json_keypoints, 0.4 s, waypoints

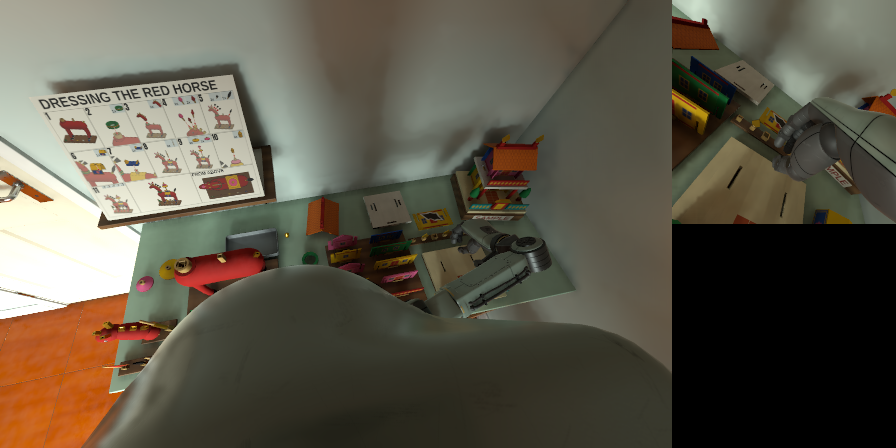R 303 -544 116, 6 -1 -100, 99 -13 6, 13, tips 19 40 148, 31 73 149, 8 73 150, -13 49 80. Base. Head -19 60. Camera 92 -22 910, 47 -16 -87, -33 -95 0
{"arm": {"points": [295.7, -543.4, 235.9, 286.7, -542.2, 115.0, 319.6, -546.7, 117.1], "thumb": [19.4, 40.3, 148.4], "index": [30.7, 72.6, 149.4], "middle": [8.3, 72.8, 149.6], "ring": [-13.3, 48.8, 79.6]}, "base": [0.0, 0.0, 0.000], "head": [-0.333, 1.054]}

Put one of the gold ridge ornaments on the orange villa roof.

{"arm": {"points": [370.0, -576.6, 215.4, 361.5, -576.2, 94.5, 394.7, -580.8, 96.9], "thumb": [19.4, 39.7, 148.5], "index": [30.7, 72.8, 149.4], "middle": [8.3, 72.8, 149.7], "ring": [-13.3, 49.0, 79.6]}, "base": [0.2, 0.0, 0.000]}
